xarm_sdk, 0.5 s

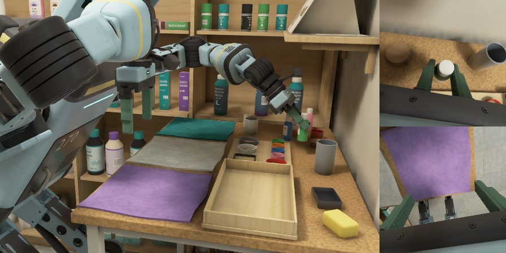R 340 -135 180, 0 0 -100, 0 -100 0, 110. L 726 248 99, 71 -10 -70, -14 -99 1, 28. Base. Camera 620 -892 397, -20 94 -27, 98 22 2
right.set_servo_cartesian([340.2, -134.8, 180.2, -179.9, 0.1, 0.0])
right.set_gripper_position(850)
left.set_servo_cartesian([726.2, 248.0, 99.0, 179.3, -45.5, -7.3])
left.set_gripper_position(215)
base.move(0.0, 0.0, 0.0)

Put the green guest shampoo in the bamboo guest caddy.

right.set_servo_cartesian([340.1, -134.5, 180.6, -180.0, 0.0, 0.0])
left.set_servo_cartesian([659.7, 298.2, 100.2, 179.0, -45.2, -2.8])
left.set_gripper_position(182)
